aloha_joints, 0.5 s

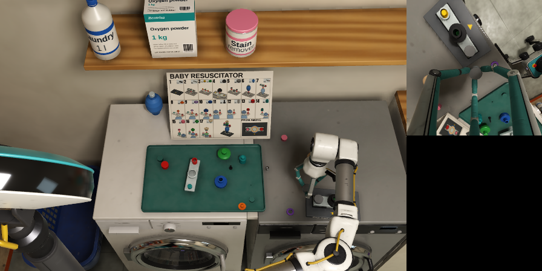R joints 89 77 -87 68 -91 90 60, 508 -596 99, -1 1 -100, -35 94 1, 27, tips 0 -17 199, 20 12 199, -16 10 199. Torso joints 360. Base. Camera -200 -289 1564, 54 5 -84, 3 -100 -4
[1.553, 1.338, -1.511, 1.180, -1.585, 1.578, 1.055, 0.16, 0.000, -0.017, 0.199, 0.020, 0.012, 0.199, -0.016, 0.010, 0.199, 0.360, 0.000, 0.000, 0.000]

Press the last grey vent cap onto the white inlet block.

[1.578, 1.299, -1.541, 0.709, -1.581, 1.565, 0.651, 0.07, 0.001, 0.000, 0.193, -0.007, -0.004, 0.187, 0.009, -0.002, 0.189, 0.361, 0.000, 0.000, 0.000]
